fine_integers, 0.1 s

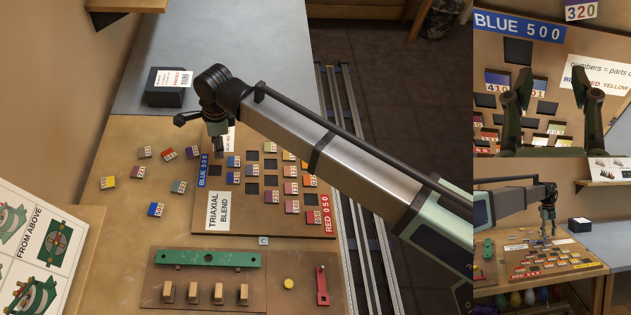R 667 -497 62, 0 0 -100, 22 -98 0, 46. Base. Camera 594 131 842, 2 -60 -80, -100 -4 0
66703,-49664,6214,-31219,-3421,-4,4598,0,0,0

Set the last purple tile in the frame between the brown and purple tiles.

72546,-51020,5411,-31091,-4437,3,4600,0,-8,0
